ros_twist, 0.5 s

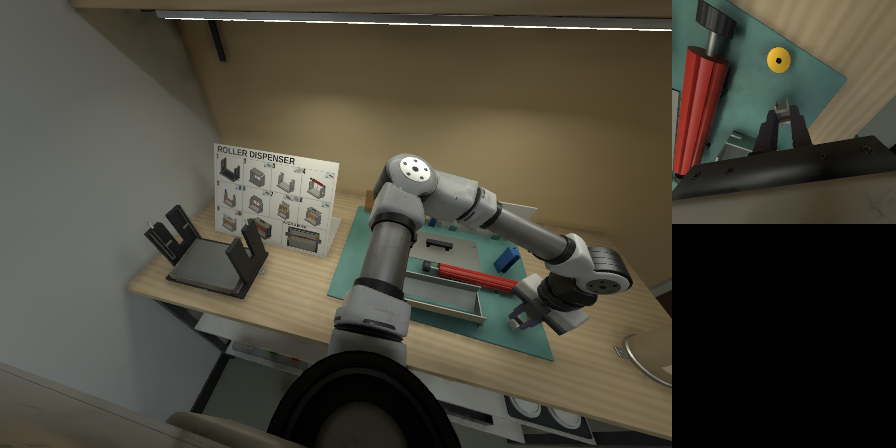R 562 -367 46, 0 0 -100, -78 -62 0, 18. Base. Head 14 46. Camera 248 19 604, 67 17 -72, 24 -97 0

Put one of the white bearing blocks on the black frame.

twist: {linear: {x: 0.000, y: 0.001, z: 0.048}, angular: {x: 0.01, y: 0.00, z: 0.00}}
gripper: {position: 0.000}
cmd_vel: {linear: {x: 0.000, y: 0.000}, angular: {z: 0.000}}
head: {pan: 0.00, tilt: 0.00}
